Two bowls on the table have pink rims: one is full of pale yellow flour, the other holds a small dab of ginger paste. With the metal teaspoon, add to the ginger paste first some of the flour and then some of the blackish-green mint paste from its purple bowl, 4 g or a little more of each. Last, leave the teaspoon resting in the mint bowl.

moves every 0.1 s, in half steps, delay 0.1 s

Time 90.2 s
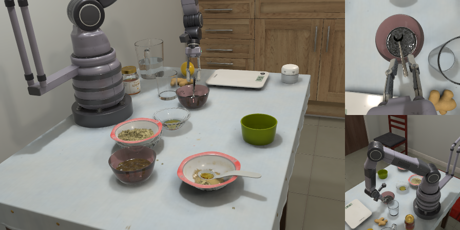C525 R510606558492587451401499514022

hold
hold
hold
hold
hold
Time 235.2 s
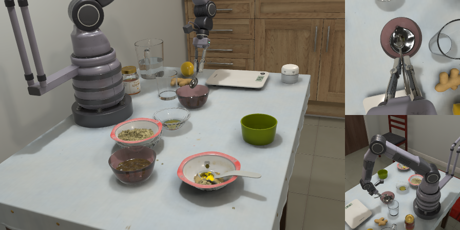C525 R515598558481590460410500543005

hold
hold
hold
R499506497503500499500
R497514494505500498500
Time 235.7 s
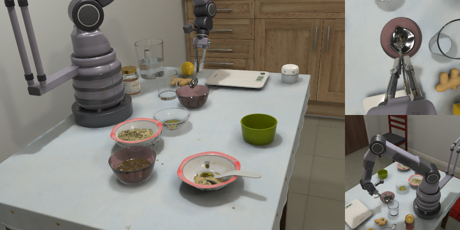C525 R515598558481590460410500543005

R492526489506500497500
R490534485506500497500
R491536484506500497500
R491534484
R493530487500500500500
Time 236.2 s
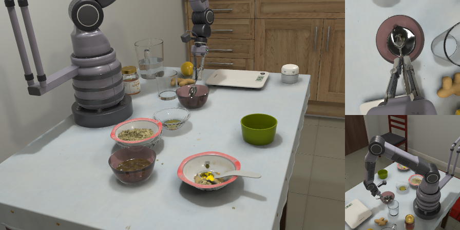C525 R513605555483592465410500543005

R494526490496500503500
R495522493494500503500
R498518495494500503500
R499512497
R499506497497500501500
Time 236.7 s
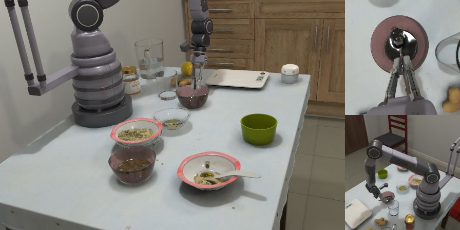C525 R512612552481591462410499543005

hold
hold
R500502500
hold
hold
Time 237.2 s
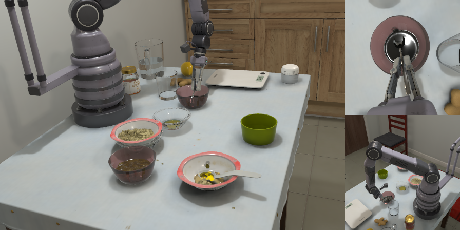C525 R511613552481590461410499543005

hold
hold
hold
hold
hold
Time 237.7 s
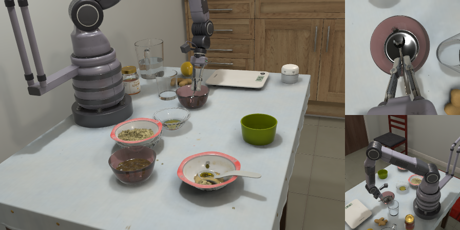C525 R512613552481590461410499543005

hold
hold
hold
hold
hold
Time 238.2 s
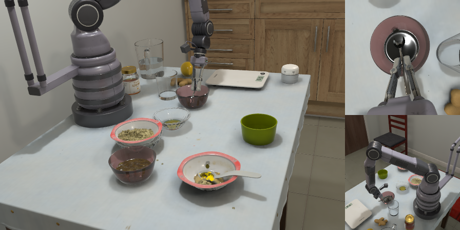C525 R512613552481590461410499543005

hold
hold
hold
hold
hold
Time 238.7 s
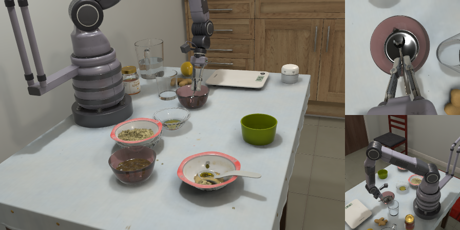C525 R512613552481590461410499543005

hold
hold
hold
hold
hold
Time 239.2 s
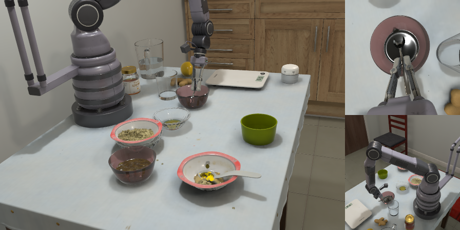C525 R512613552481590461410499543005

hold
hold
hold
hold
hold
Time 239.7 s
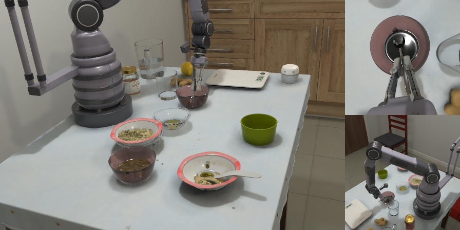C525 R512613552481590461410499543005

hold
hold
R500502500500500500511
hold
hold
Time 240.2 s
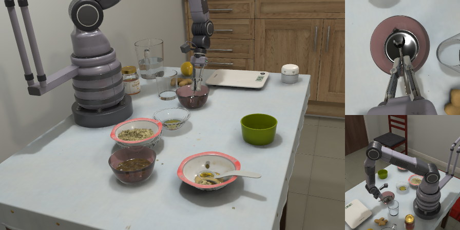C525 R512613552481590461410499543006

hold
hold
hold
R500496500
R500490500
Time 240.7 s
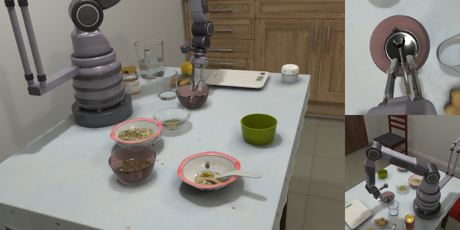C525 R511613552481590461410499543017

R501482503
R503468504
R504454505503500499500
R507438504
R511424504504500497500
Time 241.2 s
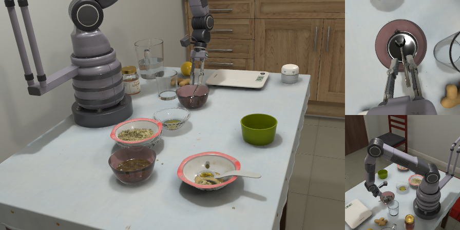C525 R512605553481591462410499543017

R513414505505500496500
R512410502506500494500
R512412502506498494500
R512422502506498497500
R511442501506500501500
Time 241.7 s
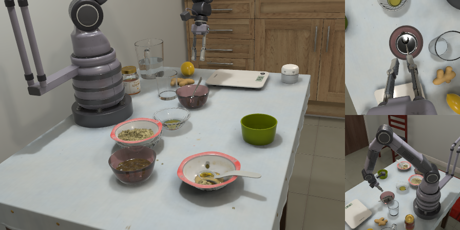C525 R515584553485593466409501542017

R507466499
R503486499503500504500
R500496500502500501500
hold
hold
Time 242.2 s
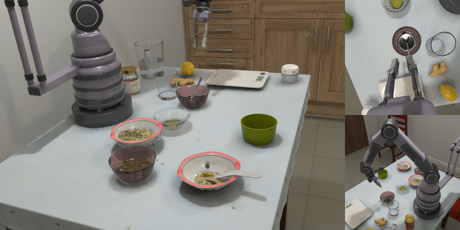C525 R517575554484594469409498542017

hold
hold
hold
hold
hold
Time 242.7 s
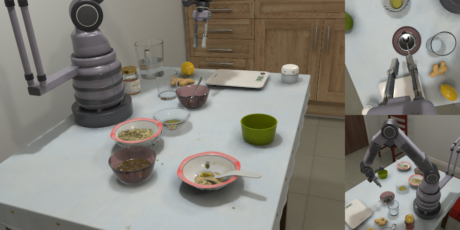C525 R516575554484594469409499542017

hold
hold
hold
hold
hold
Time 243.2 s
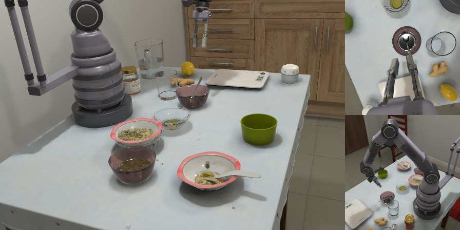C525 R516575554484594469409499542017

hold
hold
hold
hold
hold
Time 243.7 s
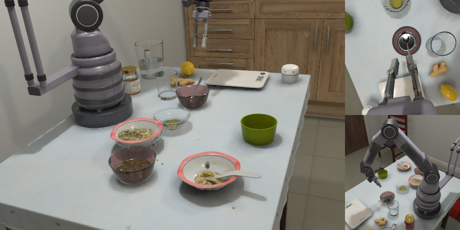C525 R517575554484594469409499542017

done
